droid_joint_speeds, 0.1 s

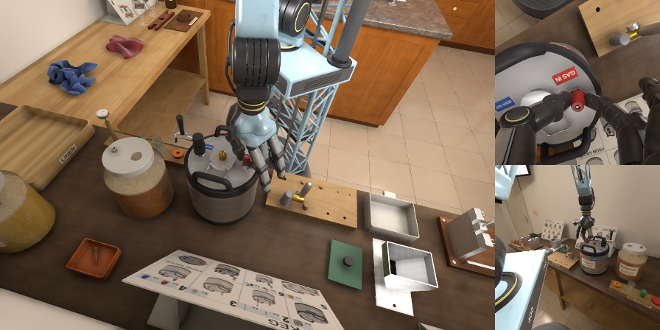R joints -24 25 29 117 -17 41 -44, 432 421 239, -1 1 -100, -31 95 1, 12, tips 0 -19 175, 30 95 176, 0 17 177, -30 96 176. Torso joints 559. Base. Camera 665 782 763, -34 -51 -79, -88 47 7

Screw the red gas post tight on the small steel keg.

[-0.34, -0.06, -0.39, 0.00, 0.20, -0.03, 1.38, 1.00, 0.000, 0.000, 0.000, 0.000, 0.000, 0.000, 0.000, 0.000, 0.000, 0.000, 0.000, 0.000, 0.000, 0.000, 0.000, 0.00]
